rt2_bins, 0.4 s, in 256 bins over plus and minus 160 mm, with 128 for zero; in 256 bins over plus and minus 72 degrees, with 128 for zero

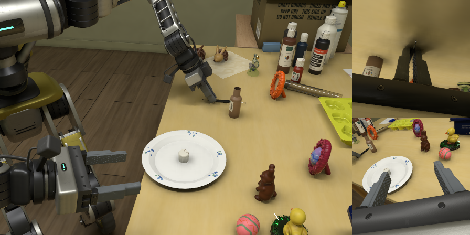R 515 84 142, 21 94 -26, 98 -22 0, 75. L 276 516 16, 38 39 -84, -71 71 0, 8. Camera 879 -76 541, -65 48 -59, 60 80 0

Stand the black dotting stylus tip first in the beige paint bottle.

0 128 128 128 128 128 128 81 129 128 142 125 128 130 255
